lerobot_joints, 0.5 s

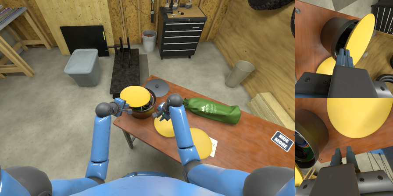R joints -12 7 108 12 -106 64, 476 -83 150, 9 23 -97, -73 -65 -22, 16. L joints -3 -3 120 16 -78 67, 534 132 204, 60 -30 -74, 66 -35 67, 2. Torso joints 732. Base. Head 0 54. Camera 105 0 875, 59 0 -81, 0 -100 0
{"right_j1.pos": -12.4, "right_j2.pos": 6.9, "right_j3.pos": 108.0, "right_j4.pos": 12.2, "right_j5.pos": -106.4, "right_j6.pos": 64.2, "right_grip.pos": 17, "left_j1.pos": -2.8, "left_j2.pos": -2.6, "left_j3.pos": 119.7, "left_j4.pos": 16.3, "left_j5.pos": -78.1, "left_j6.pos": 67.4, "left_grip.pos": 2, "t1.pos": 731.9, "forward.pos": 0.0, "left.pos": 0.0, "turn_left.pos": 0.0, "pan.pos": 0.0, "tilt.pos": 54.0}

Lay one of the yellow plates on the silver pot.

{"right_j1.pos": -10.4, "right_j2.pos": -7.0, "right_j3.pos": 115.6, "right_j4.pos": -9.6, "right_j5.pos": -109.6, "right_j6.pos": 16.1, "right_grip.pos": 17, "left_j1.pos": -6.2, "left_j2.pos": 0.1, "left_j3.pos": 115.3, "left_j4.pos": 17.1, "left_j5.pos": -76.4, "left_j6.pos": 66.4, "left_grip.pos": 0, "t1.pos": 731.9, "forward.pos": -0.1, "left.pos": -0.1, "turn_left.pos": 0.0, "pan.pos": 0.0, "tilt.pos": 54.0}
